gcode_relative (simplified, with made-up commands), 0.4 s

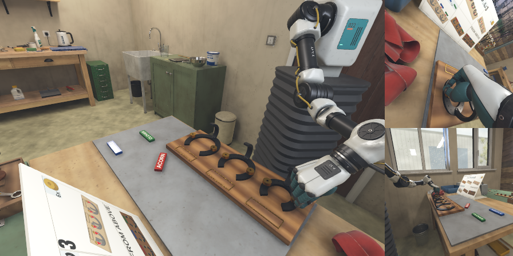R 540 -382 55, -19 -5 -98, 25 -97 0, 0, tips 21 48 122, 17 55 124, 6 45 63, -10 41 57, -22 41 51. Base. Camera 828 -712 447, -86 10 -50, 9 99 5

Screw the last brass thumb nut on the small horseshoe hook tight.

G91 G1 X0.0 Y0.0 Z0.0 A0.0 B0.0 C0.0 S3.9
M100 (thumb) -1.9 -39.6 10.3
M100 (index) -5.0 34.7 11.7
M100 (middle) 0.0 -3.0 7.3
M100 (ring) -0.3 -1.0 8.0
M100 (little) 0.5 -1.8 5.9
